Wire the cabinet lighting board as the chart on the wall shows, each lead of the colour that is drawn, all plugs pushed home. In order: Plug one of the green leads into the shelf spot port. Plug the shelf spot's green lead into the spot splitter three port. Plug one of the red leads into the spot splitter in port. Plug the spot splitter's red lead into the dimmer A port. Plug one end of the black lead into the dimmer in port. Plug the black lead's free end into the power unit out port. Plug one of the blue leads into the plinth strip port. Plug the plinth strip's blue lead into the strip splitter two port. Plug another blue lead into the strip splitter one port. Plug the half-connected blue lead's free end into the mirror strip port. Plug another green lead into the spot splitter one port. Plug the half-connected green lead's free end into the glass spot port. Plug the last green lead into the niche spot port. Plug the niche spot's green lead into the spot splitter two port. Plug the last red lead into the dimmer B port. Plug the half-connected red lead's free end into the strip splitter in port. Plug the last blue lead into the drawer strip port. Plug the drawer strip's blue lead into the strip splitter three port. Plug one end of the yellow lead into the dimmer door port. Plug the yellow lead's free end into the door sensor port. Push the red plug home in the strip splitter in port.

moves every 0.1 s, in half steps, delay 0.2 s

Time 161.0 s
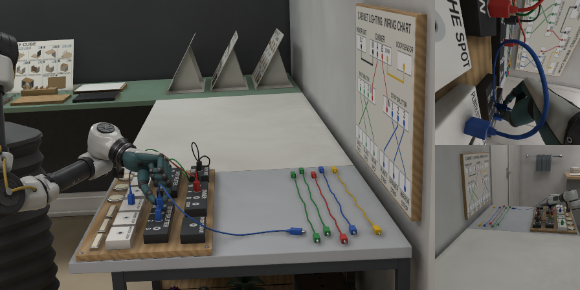C515 R460620591519555419598491518003t515533625i517556626m507544565r490543557l478542552e376605567

R496506501t501509498i501490497
Rt501511497i501488496r500500499
R498504501t502512496i502487495m500501499l501500499
Rt503513496i503485495
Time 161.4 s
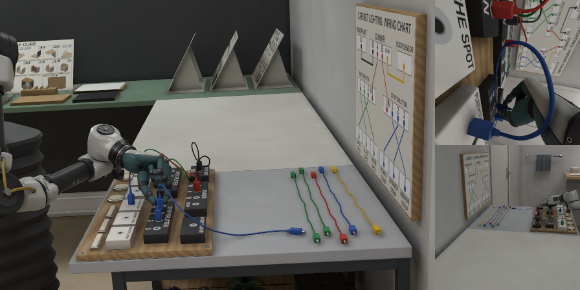C515 R460620591520555419598491518002t514533624i516556626m507544565r490543557l478542552e375605568

Rt503515496i503484494m500501499
Ri502483494r500501499
Rt503515495m500500499
hold
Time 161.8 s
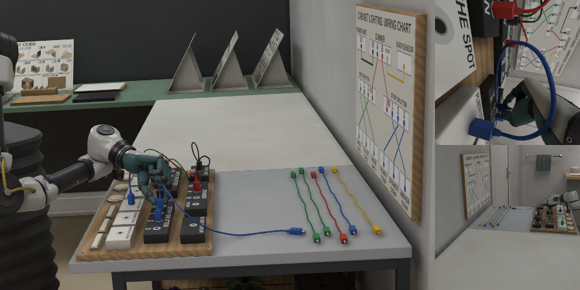C515 R460621591520555419598491518002t513534624i517556626m507545564r490542557l479542551e375606568

Ri503482493
hold
R498504501t504523492i505474489m500500501
R497508499t506531487i507468483
R495510498i507467483
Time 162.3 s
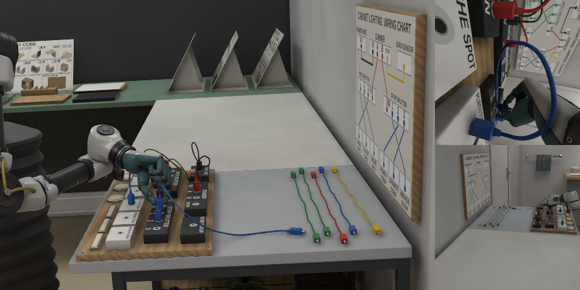C515 R460621591520555419598491518002t513534624i516556626m507545563r490543556l479542551e375606568

R495514498t506531486m500500499
R493516498
R492518496
R492518496
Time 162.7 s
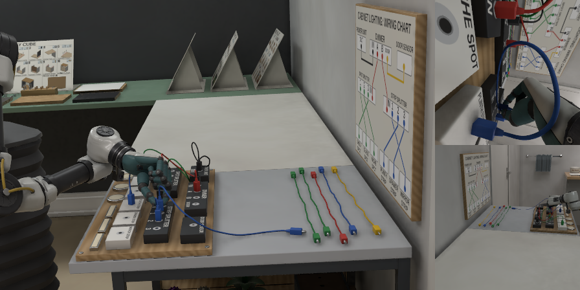C515 R460621591520554419598491518001t512535624i516556626m507545563r490543556l479542551e374606568

R494520496i507465482
R495520493
hold
R494510494
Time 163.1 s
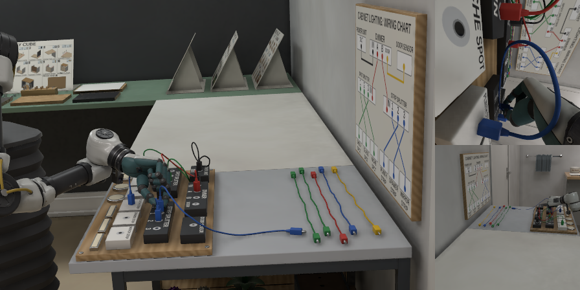C515 R460623591521554419598490518000t509537623i516558627m507545563r490543556l479542551e373606568

R492510494
R492510496
R493510498
R495510498
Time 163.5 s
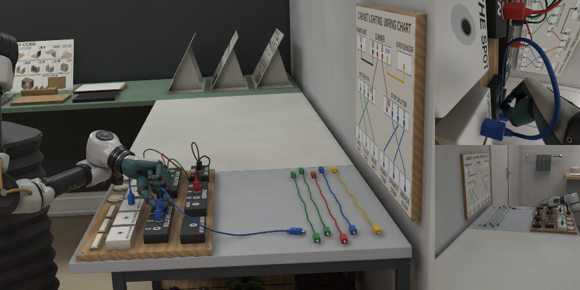C515 R460624591521554419598490518000t509537623i516558627m507545563r490543556l479542551e373606568

hold
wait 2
R497504499t509526489i507467484m500500501r499500500
R501498502t507513496i503483493m500498503r499500503l500499501
Rt506497501i500501498m499499506r500498505l501498506
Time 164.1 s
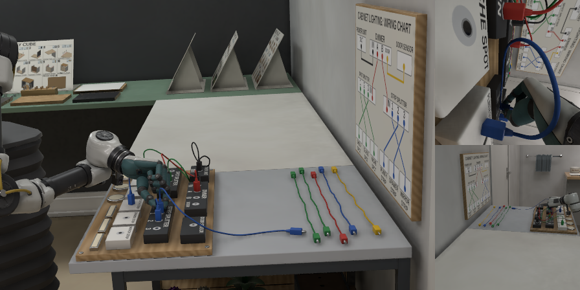C515 R460624591521554419598490518000t509537623i516558627m507545563r490543556l479542551e373606568

R499498503t505492501i499508498m499499506r500497508l501498507
Rt506491501i499509499l500499506
Rt504492500i499508499m500500502r500499505
Rt501497500i500503500m500500502r500500502l500500502
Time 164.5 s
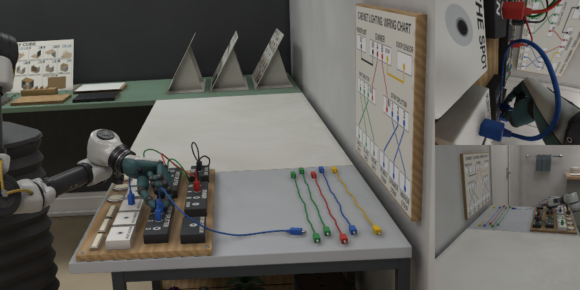C515 R460624591520555419598491518004t513533624i516560625m506544568r490541562l479539556e373606569

R498492505t499501500i500500501m500500502
R495474521m500500502
R492450537i500498500m500500502
R498414537502496499500m500500502
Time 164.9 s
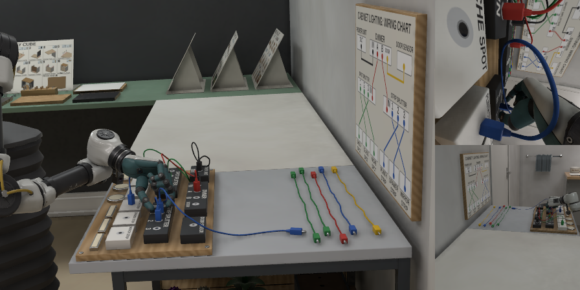C515 R460623591519555419598492518014t516527624i515567625m506544571r490540566l478539560e373606569

R507386525501492497500m500500502
R524368513499490492500
R536370506496490489500
R551372505491488486500
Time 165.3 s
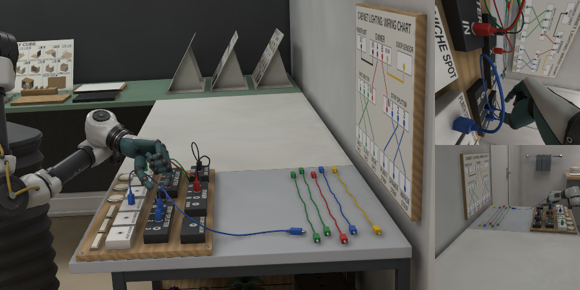C515 R459609597522555420598491520011t515528624i515565625m506543573r490540566l479539560e377609575

R560382508489488487500
R574408510492488494500
R582438509497488503500
R589464505501490510500
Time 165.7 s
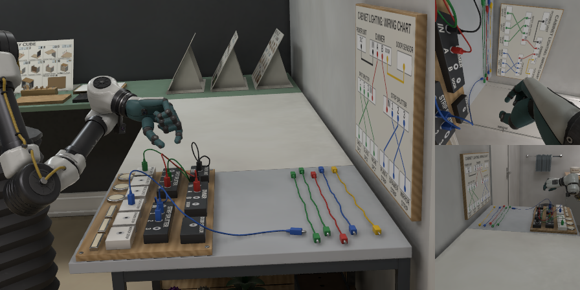C515 R469585598532550419595484528011t515528624i515565625m506543574r490540566l479539560e397602571

R591480504503492514500
R591484504503494509500
R583486507502494506500
R554488508
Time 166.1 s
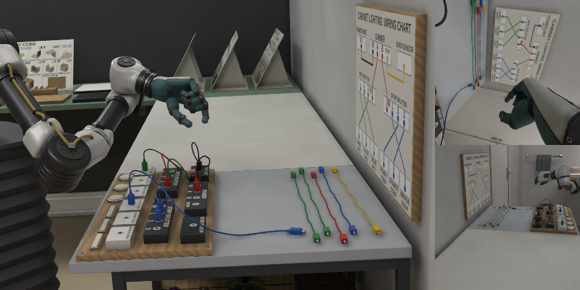C515 R486577598535551421593489534011t515528624i515565625m506543574r490540566l479539560e416586563

R524494506
hold
hold
hold
